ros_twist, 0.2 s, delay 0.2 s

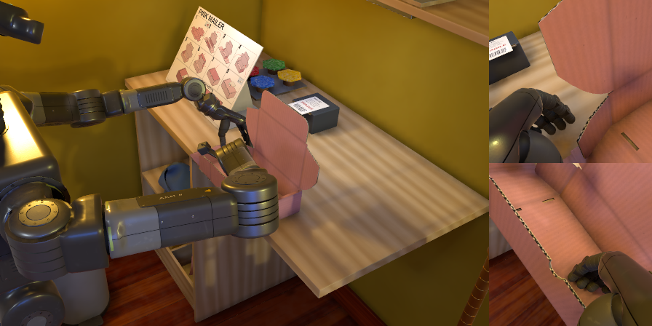R 522 -11 923, -15 -2 -99, 92 35 -15, 78, tips 15 -1 124, 21 93 125, 4 91 124, -13 95 122, -28 96 107. L 651 212 936, -4 -40 -92, -97 22 -5, 60, tips 15 -9 124, 21 -84 126, 4 -84 126, -12 -85 122, -28 -87 110. Base. Camera -66 -849 1797, 47 67 -58, 83 -55 4

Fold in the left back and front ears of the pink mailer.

right_twist: {linear: {x: -0.006, y: 0.005, z: 0.003}, angular: {x: 0.00, y: 0.00, z: 0.00}}
right_gripper: {position: 0.085}
right_thumb: {thumb_x: 0.000, thumb_y: 0.000, thumb_z: 0.000}
right_index: {index_x: 0.000, index_y: 0.000, index_z: 0.000}
right_middle: {middle_x: 0.000, middle_y: 0.006, middle_z: 0.000}
right_ring: {ring_x: 0.000, ring_y: 0.000, ring_z: 0.000}
right_little: {little_x: 0.000, little_y: 0.000, little_z: 0.000}
left_twist: {linear: {x: -0.120, y: -0.033, z: 0.008}, angular: {x: 0.05, y: -0.24, z: 0.01}}
left_gripper: {position: 0.060}
left_thumb: {thumb_x: 0.000, thumb_y: 0.000, thumb_z: 0.000}
left_index: {index_x: 0.000, index_y: 0.000, index_z: 0.000}
left_middle: {middle_x: 0.000, middle_y: 0.000, middle_z: 0.000}
left_ring: {ring_x: 0.000, ring_y: 0.000, ring_z: 0.000}
left_little: {little_x: 0.000, little_y: 0.000, little_z: 0.000}
cmd_vel: {linear: {x: 0.000, y: 0.000}, angular: {z: 0.00}}
